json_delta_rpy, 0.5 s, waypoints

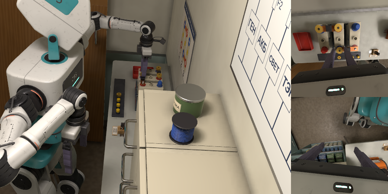R 261 -270 288, 0 0 -100, 0 100 0, 128. L 330 521 188, 0 0 -100, 34 -94 0, 37. Base. Camera 626 -1148 1253, -13 80 -59, 97 22 9

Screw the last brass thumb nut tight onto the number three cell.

{"right": {"position": {"x": -0.3, "y": 0.2, "z": 0.0}, "rotation": {"roll": 0.0, "pitch": 0.1, "yaw": 0.0}}, "left": {"position": {"x": -10.4, "y": -6.5, "z": 13.0}, "rotation": {"roll": 0.0, "pitch": 0.0, "yaw": 5.3}, "grip": 0.31}, "base": {"forward": -0.3, "left": 0.0, "turn_left": 0.0}}
